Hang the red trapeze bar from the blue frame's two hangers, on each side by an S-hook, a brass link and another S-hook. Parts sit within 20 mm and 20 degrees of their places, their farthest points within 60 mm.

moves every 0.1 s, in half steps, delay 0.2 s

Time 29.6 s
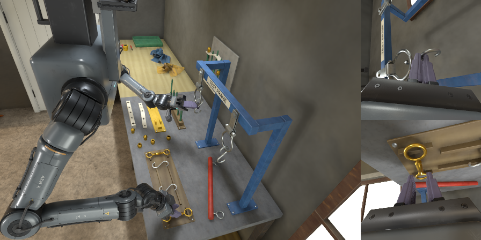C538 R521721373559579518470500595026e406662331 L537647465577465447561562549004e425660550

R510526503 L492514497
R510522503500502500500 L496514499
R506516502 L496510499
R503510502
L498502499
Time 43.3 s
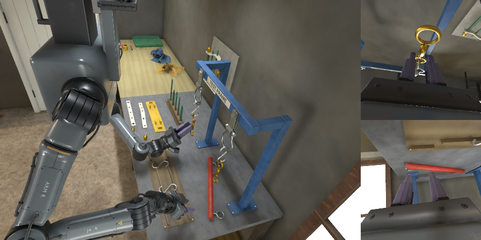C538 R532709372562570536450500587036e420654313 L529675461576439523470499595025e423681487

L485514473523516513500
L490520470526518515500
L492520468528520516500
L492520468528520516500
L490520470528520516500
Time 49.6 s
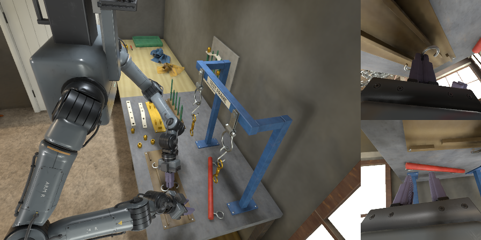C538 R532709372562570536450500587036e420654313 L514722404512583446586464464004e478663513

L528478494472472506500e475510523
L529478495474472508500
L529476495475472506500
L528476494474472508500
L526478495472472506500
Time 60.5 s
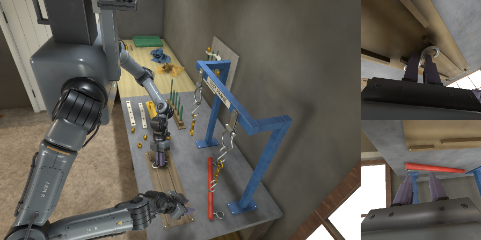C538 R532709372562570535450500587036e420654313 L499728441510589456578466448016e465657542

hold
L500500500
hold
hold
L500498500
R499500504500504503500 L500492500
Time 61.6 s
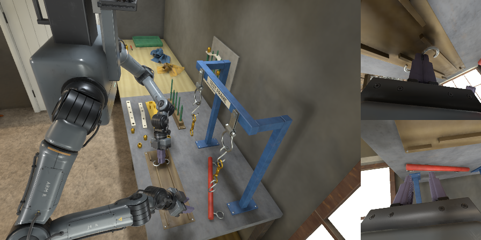C538 R532710375563572528463496593036e419659318 L500723443510587451582465455004e463655545

R500504526504534511500 L520474533473478512500
R500504526504534511500 L518474532473476512500
R503502525504536511500 L518474532470478512500
R502504527504534511500 L520474533470478512500
R501504528504534511500 L522474534473476512500
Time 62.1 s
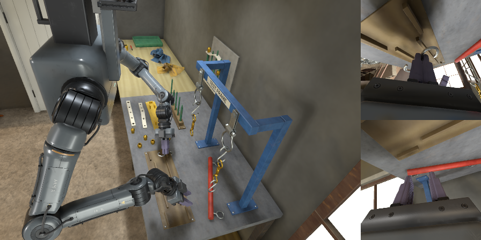C538 R532710383562578511496490599036e419669333 L505716452512573433593468482004e453649557

R500504526504534511500 L520474533473476512500
R500504523504536511500 L521474531472478514500
R500504523504536511500 L521474531472478514500
R501506521504536511500 L525476530473478512500e477482517
R500506523503536512500 L525478527473478512500
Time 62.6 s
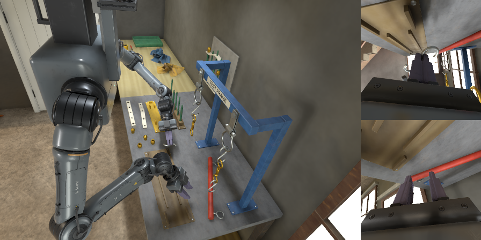C538 R532712390554584495529486595036e446669328 L511709461521555419597479511004e443643564

R502504524503536512500 L526480525472478514500
R500502526504536511500 L529482522472476514500
R498504529506534512500 L530486520472476514500
R498504529506534512500 L531486516473478512500
R498504529506534512500 L533488516473478512500
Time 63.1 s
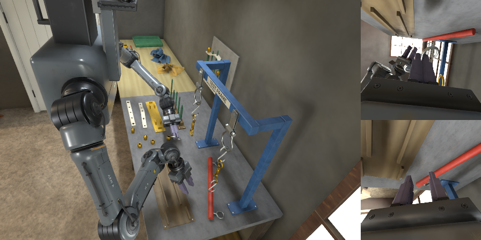C538 R532713397541589482560488579036e476663331 L518703468534536413594498535004e438642565

R502504527504534511500 L536488512473476512500
R505504526504534511500 L535488514473476515500
R508504526504534511500 L535488514473476515500
R513506525504534511500 L536488515473478512500
R523508523504534511500 L535488514473478512500
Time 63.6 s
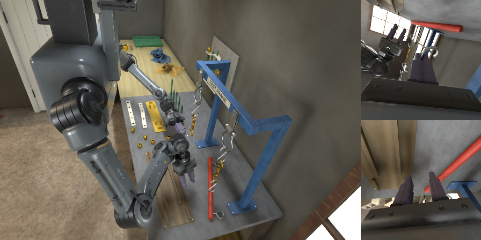C538 R533714405524594476584492554036e483665343 L528700472549519415582521552004e434647562

R533510523506534512500e500518563 L535490514473476512500
R541512522506534512500e498518569 L533490513473476512500
R548514519504534511500e510508573 L531492506475480513500
R557514518503534510500 L530492498476484512500
R568514517504534508500 L526496482480488510500
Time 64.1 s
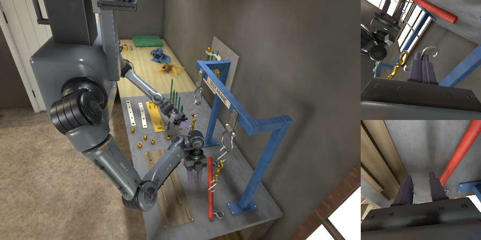C538 R543717411505597475597501523036e485668362 L537697475565505424567545560004e430655555

R571516516505532509500 L519500469483492509500
R563516513504528508500 L512502461487496507500
R553512510504522505500 L509502462490498507500
R538508506502516504500 L506502472492498504500
R520504503500510500500 L503502482495500504500
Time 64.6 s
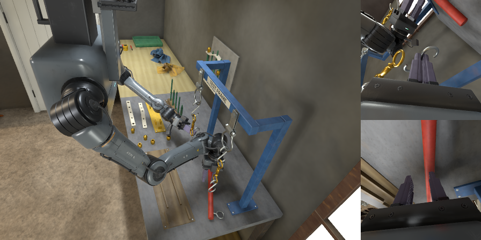C538 R560722415489597480599510495036e493663385 L542697467570499428558559556004e430663546

R509502502 L500502493
R504502501500500500500 L500500497500500500500
R502500501 L500500500
hold
hold
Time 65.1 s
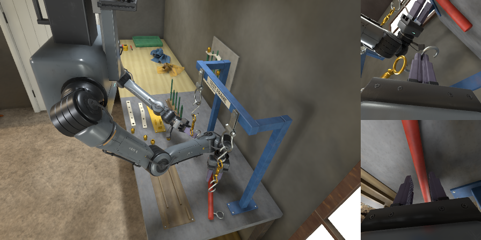C538 R563722416487597480599511491036e495660390 L543697465570498429557561555004e431664545

L496500499
L491500498
L482502497501500498500
L476502495
R498506499 L476506495
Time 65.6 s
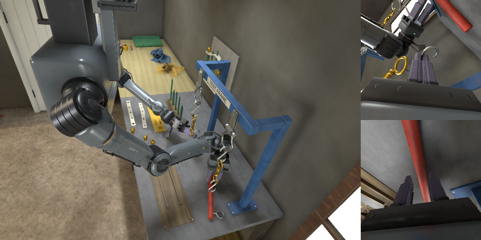C538 R563722415487597480599511491036e494660389 L541697464570498429557561555004e429664545

R500512497 L481510495
R500520497 L485514496
R498526499 L491516495
R498528496 L492516497
R498524496 L492514497
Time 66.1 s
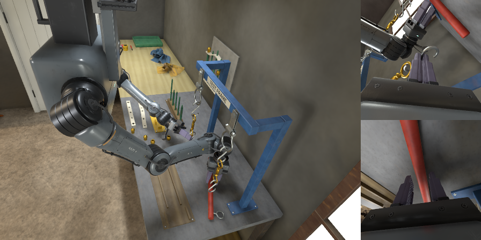C538 R562727415487597480599511491036e493661391 L536700463570498429558560555004e426664544

R498518499 L496510499
R498512499 L498506499
hold
hold
hold
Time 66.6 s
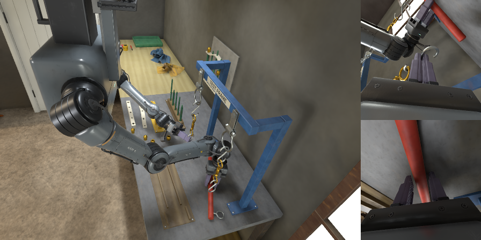C538 R562731414487597480599511491036e492661393 L535703463570498429558560555004e426665544

hold
R500500500500500500464 L499502502501500498512
hold
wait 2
L501498498
hold
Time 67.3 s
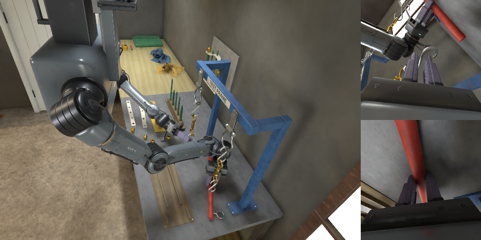C538 R562731414487597480599511491023e492661393 L535703463570498429558560555016e426665544

R500496500 L498498503
R500490500500500497500 L492498507
R499484502500496493500 L483496515e491486518
R498480503501492488500 L475494523502500501500
R495482506502488481500 L468494528506500502540
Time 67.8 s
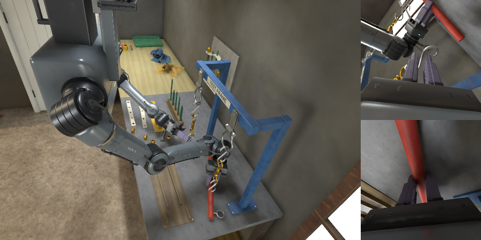C538 R562729414490598480599508492023e491662391 L533702464570498429558560555016e425663546

R491490508502484474500 L469496527512498501540
R488494509503484470500 L468500518522498501540
R490494507504484468500 L469504511529498502540
R491492508504482468500 L473506509533498503540
R491492508503482470500 L474508508535498504540
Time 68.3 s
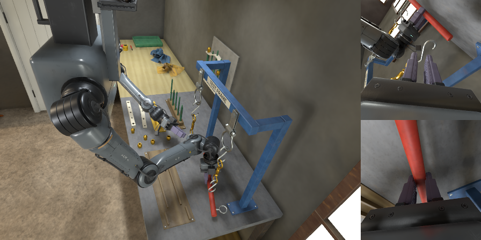C538 R559726416517597484598483506023e480671381 L524702470571511430556551565033e419655554

R491494508503482470500 L472508506535498504540
R491494508502482468500 L472506506535496504532
R491492508503484467500 L472506506535496504500
R491492508504486468500 L472506506535498504500
R493494510507490468500 L472506506535498504500
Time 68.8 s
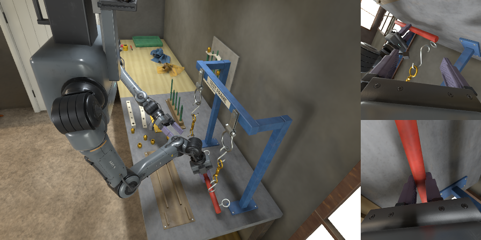C538 R557724419548588492587455521023e462679375 L517703472572535440553529580094e416647561

R496494512508494466500 L474506508533498503500
R493494515510496465500 L476506505530498503500
R495494516510498465500 L479506504526498502500
R497496518511500466500 L486504505519498502500
R497496518511500466500e473500479 L493502502513498500500
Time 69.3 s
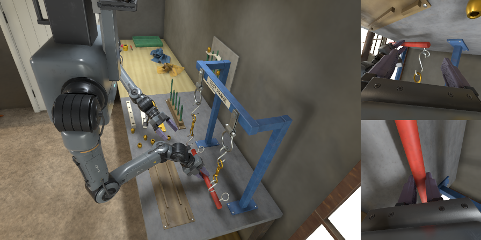C538 R555722422573568502566428521023e445681371 L510705474571554455551505586094e414644562

R497494518511500463500 L497500500507498500500
R497494513510500465500
R496496515511500466500
R497496518511500466500
R495494516510500467500
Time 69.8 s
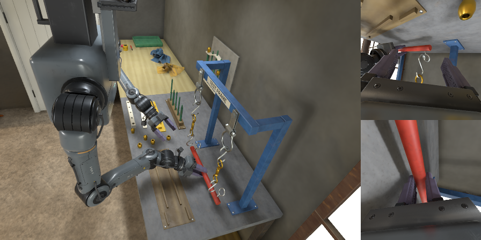C538 R554721427591540507539409512023e439681368 L508705474572557459550500587094e413645561

R496494512508500473500
R497496508506500482500 L500500500
R501496506504500488500
R500498503502500491500
hold
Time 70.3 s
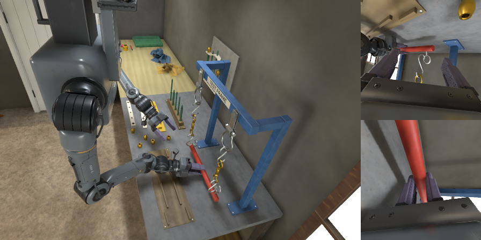C538 R553720430598519509518402506023e439681371 L508705474572557459550500587094e413645561

hold
hold
R496498499
R490500497
R482500494499500502500
R476500492
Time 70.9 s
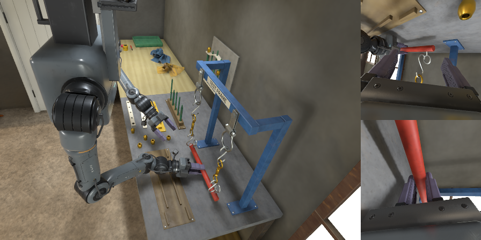C538 R552720430598517509516401505023e438681371 L509705474572557459550500587094e413645561

R475502490499498504500
R476504492499498504500
R480508493498500506500e491498485
R484514495497500510500
R490514497495500516500
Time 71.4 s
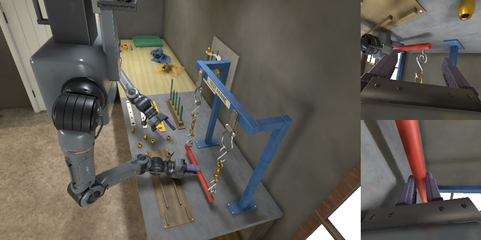C538 R546721428597520510520402506023e433681367 L508705474572557459550500587094e413645561

R491516495493500520500
R498512499495500516500
R504508501496500512500
R508502503498500506500
R506500502
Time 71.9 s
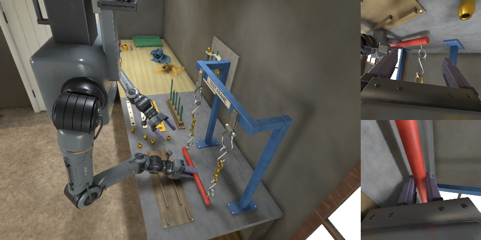C538 R544725427593535509534407511023e433680366 L508705474572557459550500587094e413645561

R504500501
hold
hold
hold
R500500500499500502510
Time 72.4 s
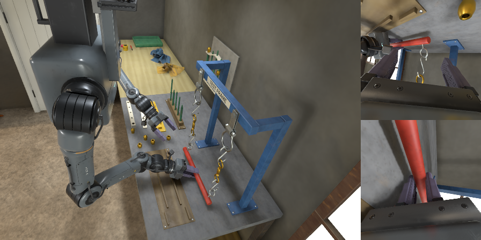C538 R545725427593537508535407512023e433681367 L509705474572557459550500587094e413645561

R500500500499500502508
R500500500500500500500
hold
R500502500499500504504
R503502500497500510500
R504502501494500518500
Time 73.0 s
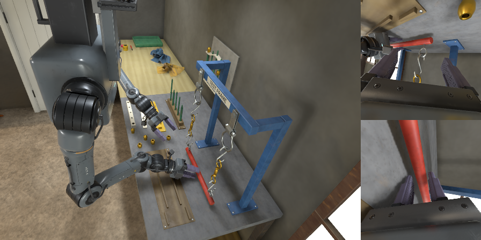C538 R545725427592537508536408512031e433681367 L508705474572557459550500587094e413645561

R506504502492500527500
R506504502490500533500
R506504502489500534500
R502500501490500530500e526502525
R496494499492500524500
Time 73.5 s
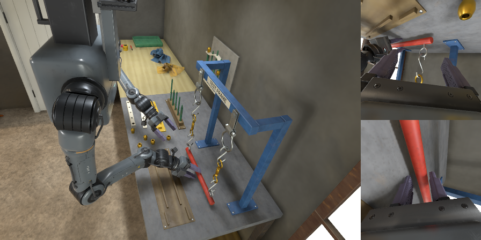C538 R546726428581558505556419518037e437681372 L509705474572557459550500587094e413645561

R485486496495500516500
R473474492498500509500
R460464487
R446454481
R436448478498502499540e463496479
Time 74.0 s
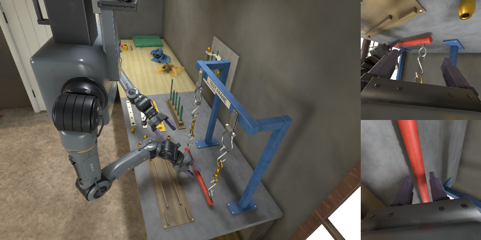C538 R542722426571571502569431522037e436681373 L509705474572557459550500587094e413645561

R431444478498502499540
R435446480500500500540e447492500
R443454482500500500540e430486522
R458466486500502500540e432482533
R475478490500502500540e452484526
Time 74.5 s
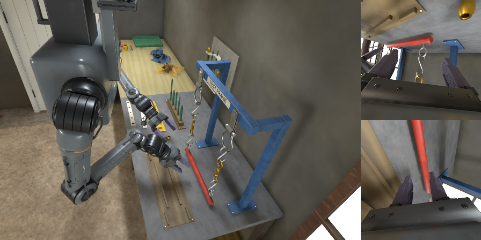C538 R525707421571571502568431522040e422679371 L509705474572557459550500587094e413645561

R489488494498500499533e473492515
R497496498e490496507
Re499500502
hold
R500500500
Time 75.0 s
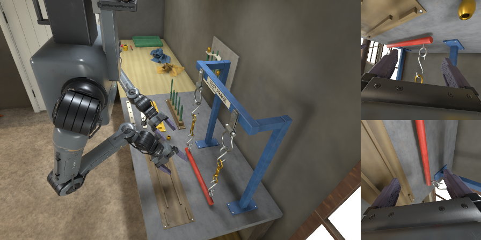C538 R520703419571570501568431522094e415677375 L509705474572557459550500587094e413645561

hold
hold
hold
hold
hold
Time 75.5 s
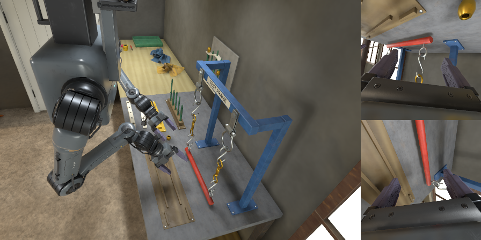C538 R520703419571570501568431522094e415677375 L508705474572557459550500587094e413645561

hold
hold
hold
hold
hold
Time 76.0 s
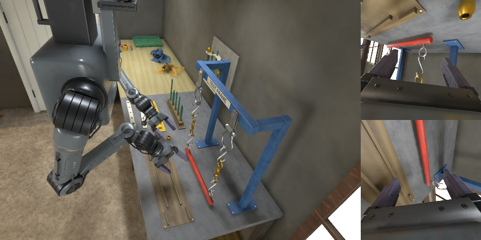C538 R520703419571570501568431522094e415677375 L509705474572557459550500587094e413645561

done
